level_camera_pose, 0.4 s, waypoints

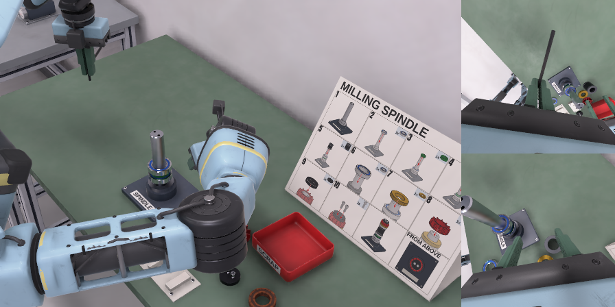R -45 879 1030, -26 77 58, 91 -1 42, 66. L -316 735 1176, 1 100 0, 99 -1 -16, 4. Base. Camera 1006, 0 64 77, 100 -1 0
R489720508474577558591499542066 L421684544501600500599499484004 B500500500

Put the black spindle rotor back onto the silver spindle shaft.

R496729509474577559591499541066 L421684544501600500598499482000 B499499500
